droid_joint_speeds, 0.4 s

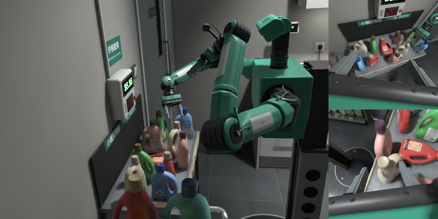R joints 94 48 -105 97 -42 64 -82, 553 -139 1042, -29 66 -69, 92 40 0, 67. L joints 99 55 -30 132 -78 106 51, 390 230 1407, 66 -34 -67, -47 -89 -1, 110. Torso joints 688. Base. Camera 308 1362 1716, 18 -91 -38, -98 -17 -7

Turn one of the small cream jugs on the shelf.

[-0.12, -0.10, -0.06, 0.05, -0.08, -0.21, 0.02, 0.47, -0.03, 0.03, 0.00, 0.04, -0.01, -0.03, 0.00, 0.00, 0.016, 0.000, 0.000, 0.000]
